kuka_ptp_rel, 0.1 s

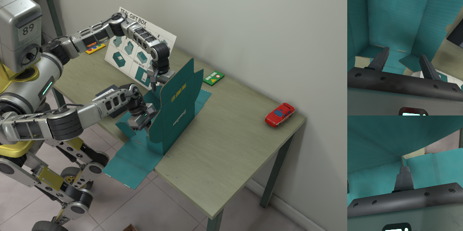R joints 112 9 -113 88 85 -75 101, 525 -30 881, 43 -16 -89, -37 -93 -1, 0. L joints 108 36 -103 82 105 -90 -67, 511 197 912, 0 1 -100, -94 35 0, 72. Torso joints 287. Base. Camera 757 -821 1818, -13 69 -71, 98 18 -1

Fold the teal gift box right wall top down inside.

L: PTP_REL {A1 -0.12, A2 3.34, A3 0.02, A4 1.90, A5 -0.88, A6 -0.22, A7 -1.33}
